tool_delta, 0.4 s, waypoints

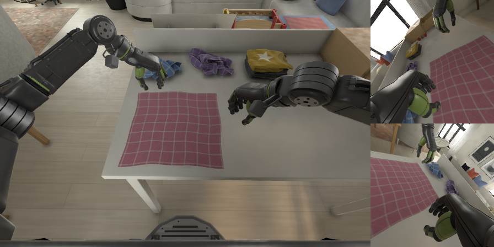R 162 407 324, 0 100 1, -50 -1 87, 32, tips 15 23 125, 21 70 125, 4 70 125, -12 71 122, -28 73 109. L -115 417 466, -1 100 0, -97 0 -26, 32, tips 15 -23 125, 21 -71 125, 4 -70 125, -13 -71 122, -28 -73 109. Base. Head 0 54. Camera 1375, 0 81 59, 100 0 0

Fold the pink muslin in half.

R612517515499501448499t500500500i500500500m500500500r500501500l500501500 L485455519502500505501t500500500i500500500m500501500r500500500l500500500
